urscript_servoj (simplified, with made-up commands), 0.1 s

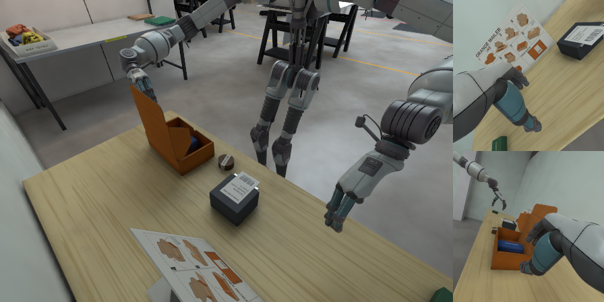R joints 50 48 -47 79 129 -57 -71, 698 -203 151, 1 57 -82, 34 77 54, 56, tips 21 20 153, 30 96 154, 6 97 155. L joints 2 77 -4 98 63 -42 7, 589 640 140, 3 13 -99, -100 10 -2, 101, tips 21 3 153, 30 -118 155, 6 -118 154. Torso joints 553. Base. Camera 1031 682 643, -48 -56 -67, -75 66 -2
right: servoj([0.8772, 0.8311, -0.8169, 1.3821, 2.2506, -1.0014, -1.2376])
right: rq_move(134)
right: set_thumb([0.021, 0.020, 0.153])
right: set_index([0.030, 0.096, 0.154])
right: set_middle([0.006, 0.097, 0.155])
left: servoj([0.0383, 1.3476, -0.0781, 1.7140, 1.0991, -0.7347, 0.1307])
left: rq_move(38)
left: set_thumb([0.021, 0.003, 0.153])
left: set_index([0.030, -0.118, 0.155])
left: set_middle([0.006, -0.118, 0.154])
set_torso([0.553])
set_base([0.000, 0.000, 0.0000])

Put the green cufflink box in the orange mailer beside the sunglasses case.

right: set_index([0.030, 0.096, 0.155])
right: set_middle([0.006, 0.098, 0.155])
left: servoj([0.0094, 1.3740, -0.0591, 1.6456, 1.1934, -0.6927, 0.0355])
left: set_thumb([0.021, 0.002, 0.154])
set_base([0.000, 0.000, -0.0002])
